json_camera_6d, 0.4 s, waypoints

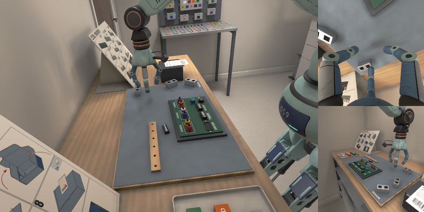R -47 -86 795, 10 85 52, -83 36 -42, 68, tips 0 -42 147, 36 21 146, -36 21 147. Base. Camera 417, -9 -85 -52
{"arm": {"position": [-0.047, -0.086, 0.795], "rotation": [0.541, 0.393, -0.744, -0.835, 0.359, -0.418], "gripper": 0.068, "thumb": [0.000, -0.042, 0.147], "index": [0.036, 0.021, 0.146], "middle": [-0.036, 0.021, 0.147]}, "base": [0.000, 0.000, 0.000]}

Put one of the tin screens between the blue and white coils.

{"arm": {"position": [-0.099, -0.098, 0.843], "rotation": [0.018, 0.523, -0.852, -0.995, 0.090, 0.034], "gripper": 0.068, "thumb": [0.000, -0.042, 0.147], "index": [0.036, 0.021, 0.146], "middle": [-0.036, 0.021, 0.146]}, "base": [0.000, 0.000, 0.000]}
